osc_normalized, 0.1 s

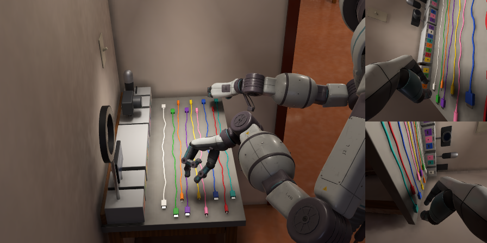R 560 -416 48, 28 -74 -61, 96 25 13, 9, tips 21 37 153, 24 79 155, 8 55 93. L 554 203 103, 32 55 -77, -90 44 -6, 8, tips 21 -38 153, 23 -78 155, 9 -54 93. Base. Camera 327 1274 1084, 19 -80 -57, -98 -21 -4

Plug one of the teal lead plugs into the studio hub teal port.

[-0.003, 0.003, -0.049, -0.048, -0.006, 0.000, 0.84, 0.000, 0.000, 0.000, 0.000, 0.000, 0.000, 0.000, 0.000, 0.000, 0.000, 0.000, 0.000, 0.000, 0.000, 0.000, 0.87, 0.000, 0.000, 0.000, 0.000, 0.000, 0.000, 0.000, 0.000, 0.000, 0.000, 0.000, 0.000]
